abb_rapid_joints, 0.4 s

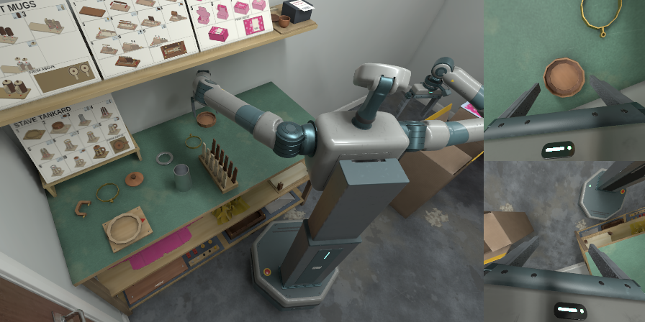R joints 50 89 -24 136 -71 108 -131, 336 -447 356, 0 0 -100, 0 100 0, 128. L joints 88 46 -119 52 109 -65 13, 700 552 67, 0 0 -100, -20 98 0, 128. Torso joints 813. Base. Camera -603 512 1226, 62 -10 -78, -9 -99 6
T_ROB_R: MoveAbsJ [50.5,89.3,-24.1,135.9,-70.7,108.3,-130.6], vmax, fine, tool0;
T_ROB_R: g_MoveTo 128.0;
T_ROB_L: MoveAbsJ [87.7,46.4,-119.3,51.8,109.2,-64.9,13.1], vmax, fine, tool0;
T_ROB_L: g_MoveTo 128.0;
Set_torso [813.3];
Set_base [0.0,0.0,0.0];

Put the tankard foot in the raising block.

T_ROB_L: MoveAbsJ [86.7,46.0,-119.1,50.9,109.3,-64.3,12.7], vmax, fine, tool0;
Set_base [-0.1,0.0,0.0];
